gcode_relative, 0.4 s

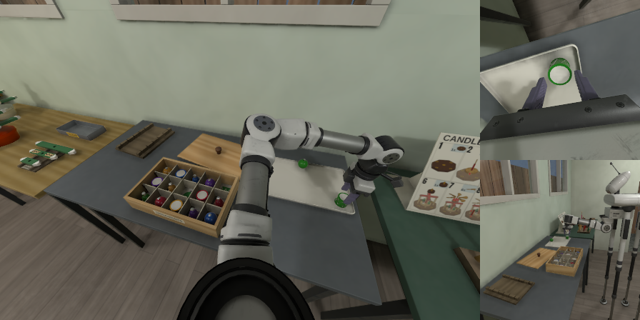R 628 -372 62, 0 1 -100, -97 24 0, 53. Base. Camera 252 6 582, 71 5 -70, 8 -100 0

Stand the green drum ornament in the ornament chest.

G91 G1 X-0.1 Y0.2 Z-15.6
